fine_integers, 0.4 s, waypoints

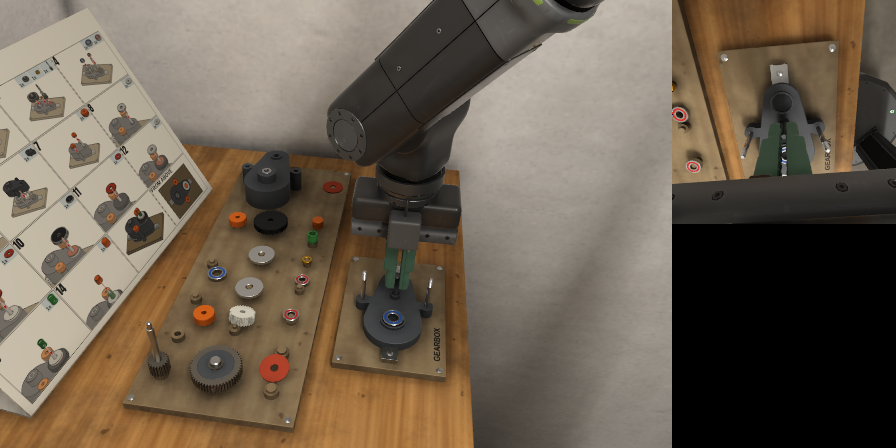R 487 19 45, 0 0 -100, -67 -75 0, 4. Camera 128 360 498, 65 -45 -61, -56 -83 2
48717,1875,4495,29315,-11198,13,439

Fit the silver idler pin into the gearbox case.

48684,1892,3603,29318,-11205,7,38
